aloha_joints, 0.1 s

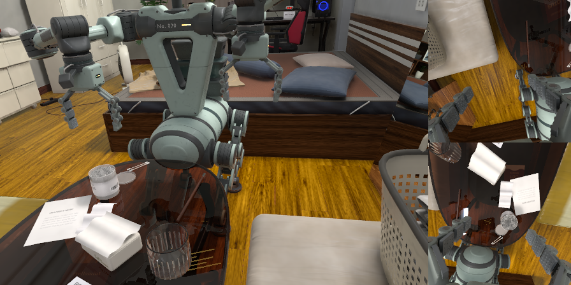R joints 87 24 -79 83 -94 100 -122, 600 -64 693, 0 0 -100, 0 -100 0, 116. L joints -32 121 32 114 113 -76 38, 468 319 732, 0 0 -100, 0 -100 0, 116. Torso joints 140. Camera 1213 411 975, -87 -23 -43, -23 97 -6
[-0.562, 2.120, 0.556, 1.985, 1.969, -1.325, 0.661, 1.00, 1.513, 0.415, -1.373, 1.440, -1.647, 1.737, -2.128, 1.00, 0.140]

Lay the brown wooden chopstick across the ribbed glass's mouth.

[-0.562, 2.120, 0.556, 1.985, 1.969, -1.325, 0.661, 0.66, 1.513, 0.415, -1.373, 1.440, -1.647, 1.737, -2.128, 1.00, 0.140]
